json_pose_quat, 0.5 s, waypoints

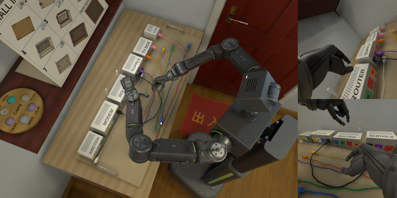R 517 38 87, -23 67 -71, 95 32 0, 13, tips 13 22 104, 13 58 105, 5 37 62, -8 33 56, -18 33 50. L 647 136 171, 40 -25 -88, -75 46 -47, 3, tips 13 -28 105, 13 -51 106, 5 -36 62, -8 -34 56, -18 -33 50. Base. Camera 151 580 1397, 25 -33 -91, -75 -66 3
{"right": {"position": [0.517, 0.038, 0.087], "rotation": [0.311, -0.539, -0.751, -0.221], "gripper": 0.013, "thumb": [0.013, 0.022, 0.104], "index": [0.013, 0.058, 0.105], "middle": [0.005, 0.037, 0.062], "ring": [-0.008, 0.033, 0.056], "little": [-0.018, 0.033, 0.050]}, "left": {"position": [0.647, 0.136, 0.171], "rotation": [0.119, -0.473, 0.847, -0.211], "gripper": 0.003, "thumb": [0.013, -0.028, 0.105], "index": [0.013, -0.051, 0.106], "middle": [0.005, -0.036, 0.062], "ring": [-0.008, -0.034, 0.056], "little": [-0.018, -0.033, 0.050]}, "base": [0.000, 0.000, 0.000]}

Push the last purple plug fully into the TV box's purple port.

{"right": {"position": [0.517, 0.036, 0.087], "thumb": [0.013, 0.021, 0.104], "ring": [-0.008, 0.034, 0.055], "little": [-0.018, 0.033, 0.049]}, "left": {"position": [0.647, 0.134, 0.171], "gripper": 0.004, "index": [0.013, -0.052, 0.106], "little": [-0.017, -0.033, 0.050]}, "base": [-0.014, 0.038, 0.000]}
